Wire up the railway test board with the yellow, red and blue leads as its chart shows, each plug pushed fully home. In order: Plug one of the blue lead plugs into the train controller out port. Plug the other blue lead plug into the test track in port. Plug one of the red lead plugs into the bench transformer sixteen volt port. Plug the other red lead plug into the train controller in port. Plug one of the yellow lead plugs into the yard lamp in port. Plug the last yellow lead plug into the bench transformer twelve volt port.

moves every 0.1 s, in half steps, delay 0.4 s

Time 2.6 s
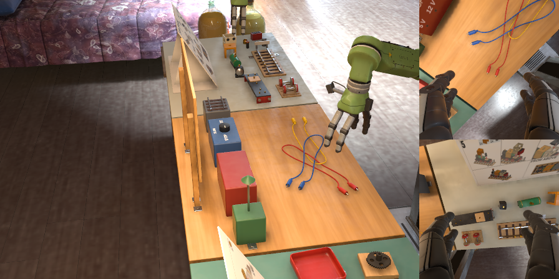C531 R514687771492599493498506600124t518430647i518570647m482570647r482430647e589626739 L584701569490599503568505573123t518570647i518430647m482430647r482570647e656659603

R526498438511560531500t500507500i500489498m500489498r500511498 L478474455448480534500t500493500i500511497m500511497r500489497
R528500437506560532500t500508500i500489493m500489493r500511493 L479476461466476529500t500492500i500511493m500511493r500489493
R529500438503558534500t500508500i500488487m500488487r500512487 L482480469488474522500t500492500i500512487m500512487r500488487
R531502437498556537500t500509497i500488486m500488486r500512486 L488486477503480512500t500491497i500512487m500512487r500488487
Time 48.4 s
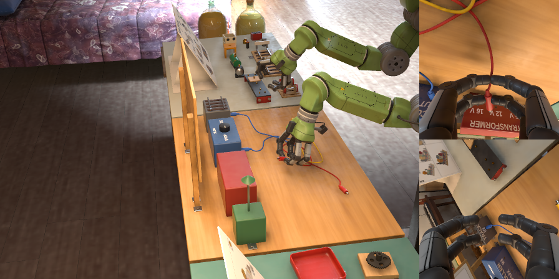C531 R536710686447579531568561459029t518478631i518522630m482522631r482477630e642687671 L544733587469594489534500406000t518508631i518496631m482488629r482510629e637688577

Re497500499 L480508494506514487500e451480498
L489502498
L496502498500502500500
hold
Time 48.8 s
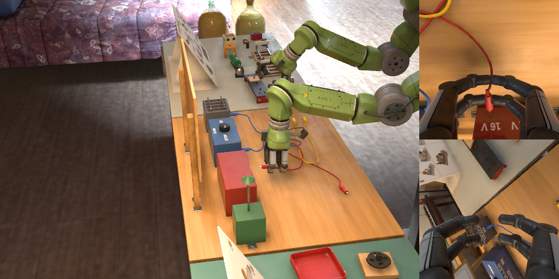C531 R536710686447579531568561459029t518478631i518522630m482522631r482477630e642687671 L535738586492600496508497400000t518508631i518496631m482488629r482510629e614681578

hold
hold
hold
hold
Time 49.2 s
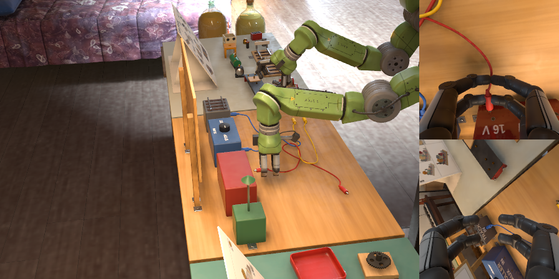C531 R536710686447579531568561459029t518478631i518522630m482522631r482477630e642687671 L530740585500600500500500400000t518508631i518496631m482488629r482510629e607678578

hold
L504498500
hold
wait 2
L492498495500498500500
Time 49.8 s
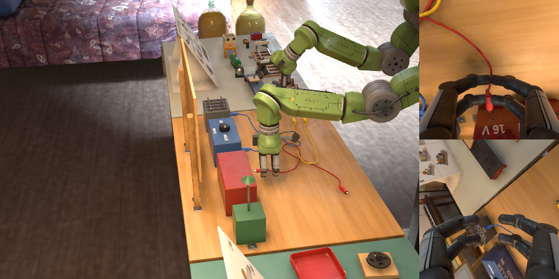C531 R536710686447579531568561459029t518478631i518522630m482522631r482477630e642687671 L530740585500600500499500400000t518508631i518496631m482488629r482510629e608678578

L484498494502496499500
L481498493
L482498498500498500500
L486498497
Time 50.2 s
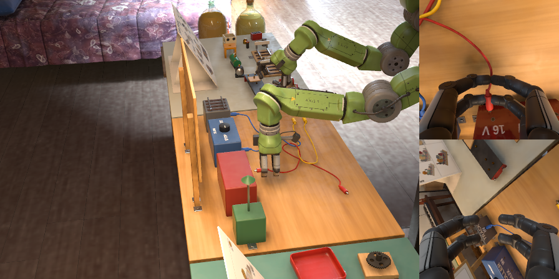C531 R536710686447579531568561459029t518478631i518522630m482522631r482477630e642687671 L531740585500600500499500400000t518508631i518496631m482488629r482510629e608678578

L489498498
L490496499
L489496498
L486494497
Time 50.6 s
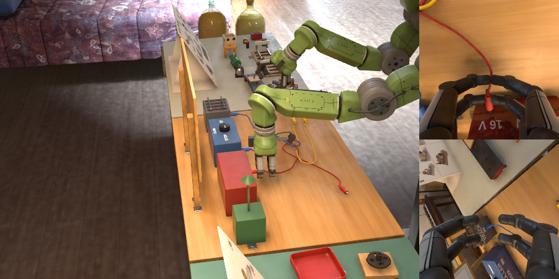C531 R536710686447579531568561459029t518478631i518522630m482522631r482477630e642687671 L527740584500600501501501400000t518508631i518496631m482488629r482510629e604676577

L484492498
L482492498
L479492497
L481492496r500476483
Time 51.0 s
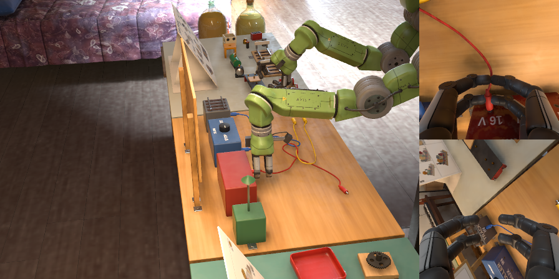C531 R537710686447579531568561459029t518478631i518522630m482522631r482477630e642687671 L525740584501600500501500400000t518508631i518496631m482488629r482510629e601674578

L484492498
L490494499
L493496500
L493496500
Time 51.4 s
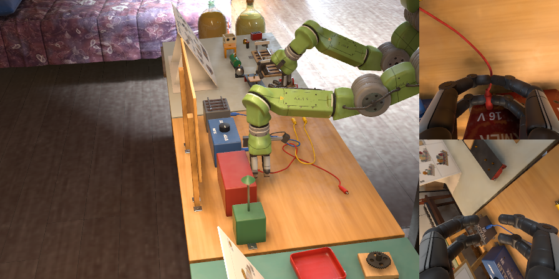C531 R537710686447579531568561459029t518478631i518522630m482522631r482477630e642687671 L523740583501600500501500400000t518508631i518496631m482488629r482510629e599673578

hold
hold
L497498499
L500500500
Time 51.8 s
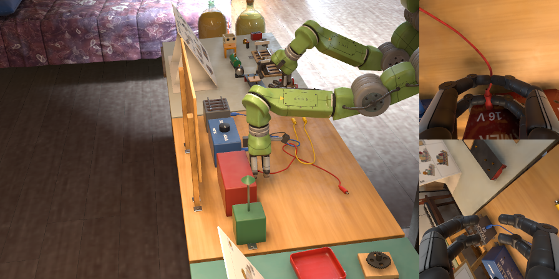C531 R537710686447579531568561459029t518478631i518522630m482522631r482477630e642687671 L523740583501600500501500400000t518508631i518496631m482488629r482510629e599673577

L503500501
L504500502
hold
L503500501
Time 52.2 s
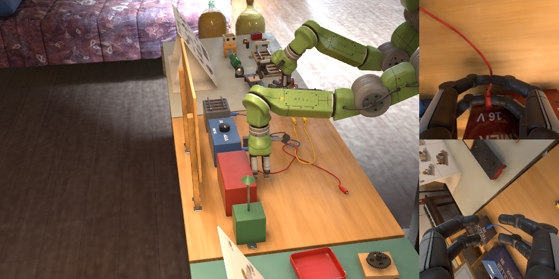C531 R537710686447579531568561459029t518478631i518522630m482522631r482477630e642687671 L523740583500600500501500400000t518508631i518496631m482488629r482510629e599673577

hold
hold
L503500501t500484487i500523481m500523485r500479485
Lt500495494i500508492m500511494r500491494
Lt500508499i500489498m500495500r500506500
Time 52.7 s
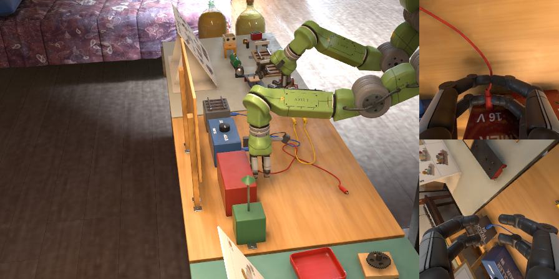C531 R536710686447579531568561459029t518478631i518522630m482522631r482477630e642687671 L523740583500600500502500400000t518508631i518496631m482488629r482510629e600674577

Lt500513501i500482500m500490501r500511501
Lt500515502i500480501m500488501r500512502
Lt500508501i500489501
Lt500502499m500497500r500503500
Lt500499499
